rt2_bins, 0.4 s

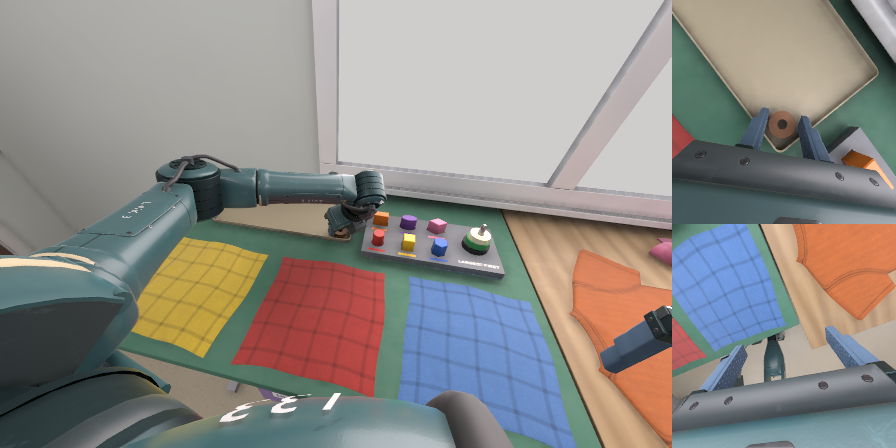R 328 -257 965, 0 0 -100, 0 -100 0, 110. L 565 228 804, 30 41 -86, 80 -60 0, 42. Base. Head 24 41. Camera 106 34 1254, 69 31 -66, 41 -91 0

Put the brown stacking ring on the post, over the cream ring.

0 128 128 128 128 128 128 0 128 128 124 128 128 128 157 128 128 128 128 128
